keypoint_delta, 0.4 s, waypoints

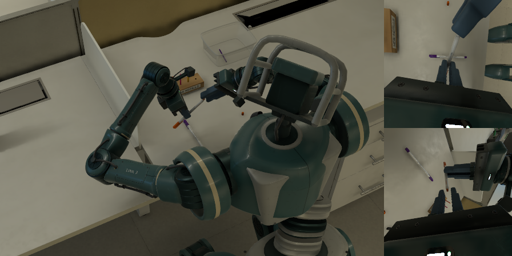R 51 1301 1257, -74 66 13, -67 -71 -20, 16. L -14 1354 1236, 40 91 11, 30 -1 -95, 8. Base. Camera 1466, 0 76 66, 100 0 0

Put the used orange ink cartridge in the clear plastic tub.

R499502500490489496511511502 L500500500498500508502500493 B500500500
